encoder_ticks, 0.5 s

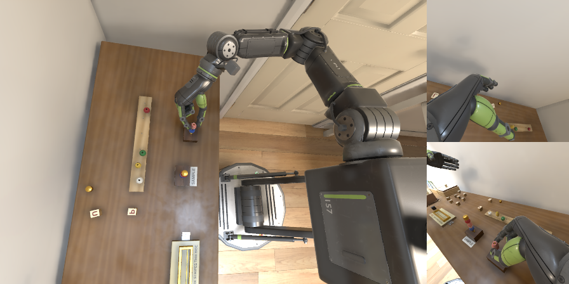R joints -3 69 4 109 111 -58 7, 404 -287 86, -18 68 -72, 97 26 0, 4, tips 15 33 124, 16 60 125, 6 45 63, -10 43 56, -22 42 51. L joints 52 25 -14 92 70 -74 68, 591 108 259, -1 -95 -30, -97 -7 24, 96, tips 15 12 123, 21 -106 124, 4 -106 125, -13 -107 122, -28 -104 102. Torso joints 356. Camera 480 -100 662, -22 -22 -95, -98 5 21
2017,2836,2099,3284,3308,1387,2132,4,15,33,124,16,60,125,6,45,63,-10,43,56,-22,42,51,2635,2338,1891,3094,2850,1207,2819,96,15,12,123,21,-106,124,4,-106,125,-13,-107,122,-28,-104,102,356

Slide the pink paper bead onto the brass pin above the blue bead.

2003,2822,2097,3280,3296,1396,2112,0,16,41,122,17,53,123,6,45,63,-10,43,56,-21,41,52,2635,2338,1891,3094,2850,1207,2819,96,15,12,123,21,-106,124,4,-106,125,-13,-107,122,-28,-104,102,356
